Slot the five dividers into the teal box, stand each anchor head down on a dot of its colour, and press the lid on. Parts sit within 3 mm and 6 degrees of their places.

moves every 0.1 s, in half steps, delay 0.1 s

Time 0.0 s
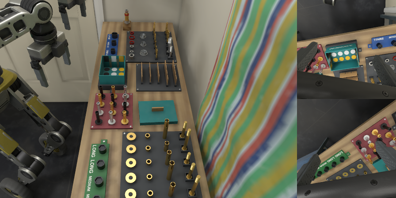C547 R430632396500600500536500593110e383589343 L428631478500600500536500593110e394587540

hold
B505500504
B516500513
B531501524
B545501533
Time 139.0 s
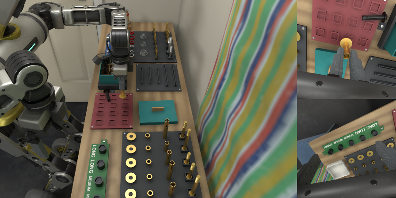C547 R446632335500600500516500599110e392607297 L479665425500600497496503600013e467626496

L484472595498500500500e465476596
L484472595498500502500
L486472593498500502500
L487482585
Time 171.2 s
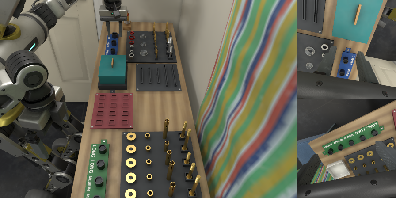C547 R446632335500600500516500599110e392607297 L467649486500600500400500495040e429614543

hold
L500500500
hold
hold
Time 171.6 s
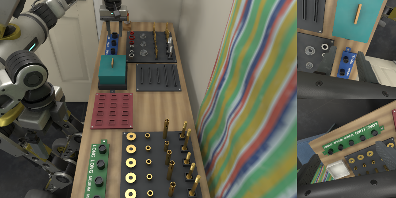C547 R446632335500600500516500599110e392607297 L467649486500600500400500495040e429614543

hold
hold
hold
hold
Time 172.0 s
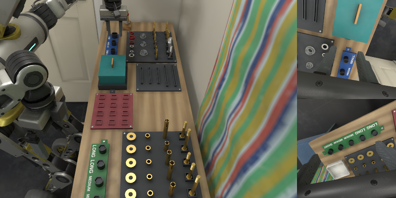C547 R446632335500600500516500599110e392607297 L467649486500600500400500495040e429614543

hold
hold
hold
hold
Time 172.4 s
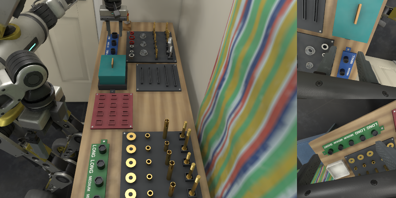C547 R446632335500600500516500599110e392607297 L467649486500600500400500495040e429614543

done
